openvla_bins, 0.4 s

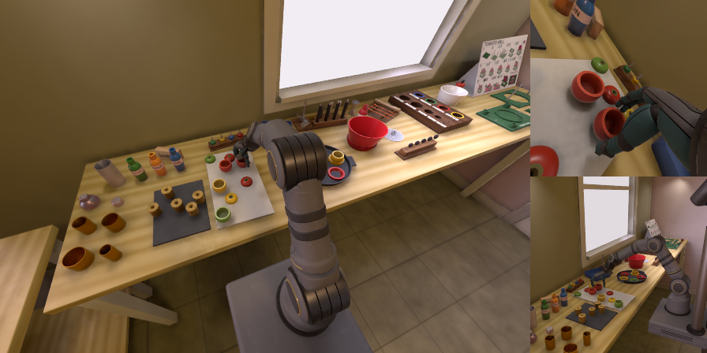R -94 -70 813, 0 65 76, -62 -60 52, 65, tips 12 0 105, 20 78 106, 5 78 105. Base. Camera 613, 0 -65 -76

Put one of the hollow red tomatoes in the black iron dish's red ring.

128 130 130 128 128 128 117 128 140 128 128 116 128 128 119 128 128 128 128
